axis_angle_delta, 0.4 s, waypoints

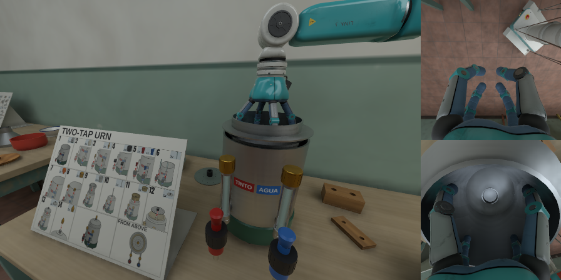R 408 -349 274, -2 1 -100, -84 54 2, 126, tips 0 -74 121, 72 0 124, 0 68 124, -70 0 123. L 354 353 332, -1 -1 -100, -10 -100 1, 30, tips 0 22 123, 22 0 123, 0 -22 123, -22 0 123. Base. Camera 157 -48 394, 80 -48 -36, -51 -86 0

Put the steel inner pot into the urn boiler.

right position: -0.1 0.1 -0.4; rotation: -0.53 -0.84 -0.16 0.1; gripper: 12.6; thumb: 0.0 -2.5 -1.6; index: 1.7 0.0 -0.9; middle: 0.0 1.8 -0.9; ring: -1.7 0.0 -0.8
left position: 0.0 0.0 0.0; gripper: 3.0; thumb: 0.0 0.0 0.0; index: 0.0 0.0 0.0; ring: 0.0 0.0 0.0
base: 0.0 0.0 0.0
